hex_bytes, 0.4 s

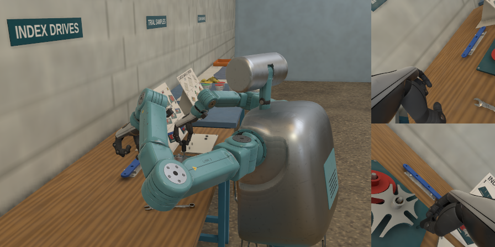R -19 539 1515, 0 100 -1, -97 0 22, 11, tips 14 32 125, 24 56 126, 6 61 125. L -181 428 1052, 1 100 0, 88 -1 -48, 27, tips 16 -17 106, 16 -76 108, 6 -43 74. Base. Camera 632, -1 29 96, 100 2 0

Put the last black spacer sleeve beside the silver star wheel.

7F67FE97C800800800FFF800800800800800800800800800800800800800800800B67800800800800800800800800800800800800
